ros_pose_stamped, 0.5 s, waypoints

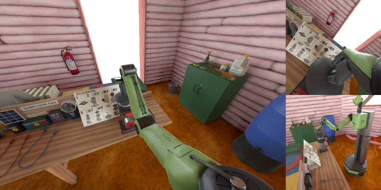R 687 -157 351, 1 -1 -100, 100 1 1, 26, tips 15 24 124, 23 64 126, 6 66 126, -10 43 56. Base. Head -26 36. Camera 129 -38 732, 73 -35 -59, -43 -90 0
pose: {position: {x: 0.6870, y: -0.1574, z: 0.3505}, orientation: {x: 0.704, y: 0.710, z: -0.001, w: 0.006}}
gripper: {position: 0.0258}
thumb: {thumb_x: 0.0151, thumb_y: 0.0243, thumb_z: 0.1243}
index: {index_x: 0.0233, index_y: 0.0645, index_z: 0.1257}
middle: {middle_x: 0.0063, middle_y: 0.0659, middle_z: 0.1256}
ring: {ring_x: -0.0099, ring_y: 0.0428, ring_z: 0.0559}
base: {forward: 0.0000, left: 0.0000, turn_left: 0.000}
head: {pan: -0.448, tilt: 0.630}

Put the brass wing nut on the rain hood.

pose: {position: {x: 0.6872, y: -0.1567, z: 0.3597}, orientation: {x: 0.704, y: 0.710, z: 0.000, w: 0.006}}
gripper: {position: 0.0387}
thumb: {thumb_x: 0.0151, thumb_y: 0.0193, thumb_z: 0.1243}
index: {index_x: 0.0235, index_y: 0.0732, index_z: 0.1258}
middle: {middle_x: 0.0063, middle_y: 0.0737, middle_z: 0.1258}
ring: {ring_x: -0.0099, ring_y: 0.0407, ring_z: 0.0651}
